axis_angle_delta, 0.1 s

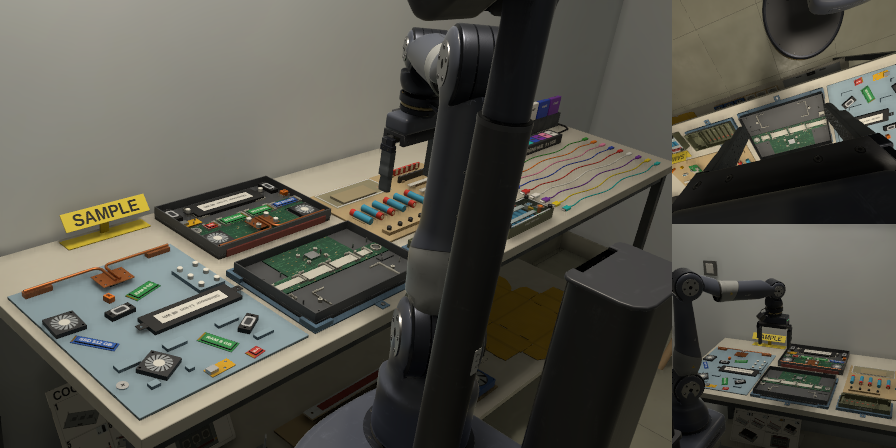R 332 -247 305, 0 0 -100, 1 100 0, 110. Base. Camera -409 768 809, 59 -67 -44, -71 -70 10

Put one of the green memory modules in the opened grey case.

position: 3.0 2.8 -0.6; rotation: 0.00 0.00 -1.00 4.0; gripper: 10.0
base: 0.0 0.0 0.0
